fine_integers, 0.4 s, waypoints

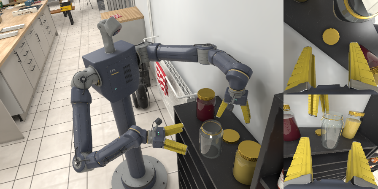R 659 -48 1119, 64 75 -17, 76 -65 0, 110. L 755 181 1154, 0 0 -100, -91 -41 0, 101. Camera 1161 -582 1910, -68 45 -58, 62 77 -13
65944,-4796,111873,-18652,-8629,-15743,11020,75463,18078,115416,26331,-17109,-1,10107

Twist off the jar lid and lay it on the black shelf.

done
